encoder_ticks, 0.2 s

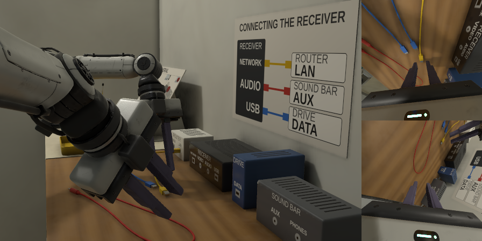R joints 104 69 -118 135 -132 42 -38, 469 -171 113, 59 38 -71, 60 38 70, 30. L joints 75 39 -76 76 99 -76 -55, 555 155 61, 1 -44 -90, 100 4 0, 30. Torso joints 308. Camera 302 -718 338, 32 93 -18, 95 -32 0
3229,2831,704,3579,542,2521,1620,30,2900,2497,1185,2911,3174,1184,1420,30,308

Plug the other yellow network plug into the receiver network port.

3229,2831,704,3579,542,2521,1619,30,2895,2489,1173,2896,3177,1191,1392,30,308
